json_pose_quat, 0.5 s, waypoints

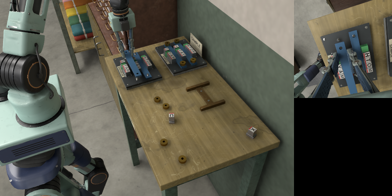R 395 330 937, -1 0 -100, 100 -2 -1, 24. Base. Camera 182 -706 1622, 19 71 -68, 94 -34 -9
{"arm": {"position": [0.395, 0.330, 0.937], "rotation": [0.001, -0.713, -0.701, 0.005], "gripper": 0.024}, "base": [0.000, 0.000, 0.000]}

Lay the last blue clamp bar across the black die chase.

{"arm": {"position": [0.391, 0.347, 0.931], "rotation": [0.003, -0.713, -0.701, 0.002], "gripper": 0.017}}
